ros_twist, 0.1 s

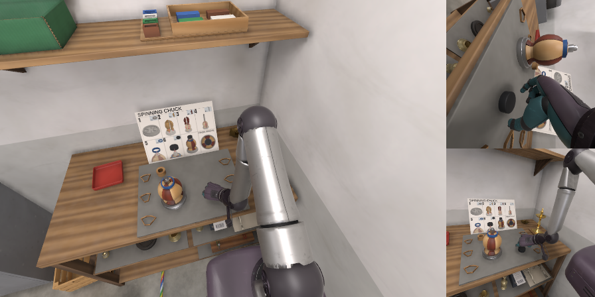R 485 137 55, 62 -14 -78, 21 98 0, 46, tips 15 4 125, 15 87 125, 6 43 74, -10 40 66, -22 39 59. Camera 20 145 912, 65 -7 -75, -11 -99 0

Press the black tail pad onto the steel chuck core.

twist: {linear: {x: 0.006, y: 0.005, z: -0.058}, angular: {x: 0.00, y: 0.00, z: 0.00}}
gripper: {position: 0.040}
thumb: {thumb_x: 0.001, thumb_y: 0.028, thumb_z: 0.000}
index: {index_x: 0.000, index_y: -0.032, index_z: 0.000}
middle: {middle_x: 0.000, middle_y: 0.000, middle_z: 0.000}
ring: {ring_x: 0.000, ring_y: 0.000, ring_z: 0.000}
little: {little_x: 0.000, little_y: 0.000, little_z: 0.000}
